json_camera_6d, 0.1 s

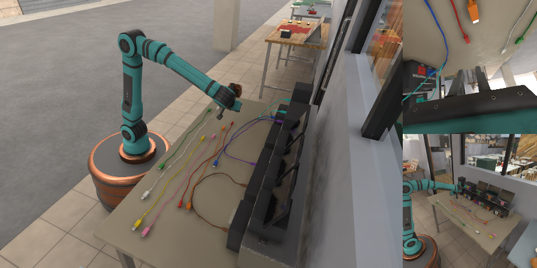R 176 -136 1308, 33 16 93, -89 -28 36, 27. Camera 783, 1 -80 -60
{"arm": {"position": [0.176, -0.136, 1.308], "rotation": [-0.317, 0.947, -0.051, -0.890, -0.279, 0.360], "gripper": 0.027}}

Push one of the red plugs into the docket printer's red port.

{"arm": {"position": [0.171, -0.119, 1.314], "rotation": [-0.254, 0.964, -0.072, -0.932, -0.225, 0.284], "gripper": 0.027}}
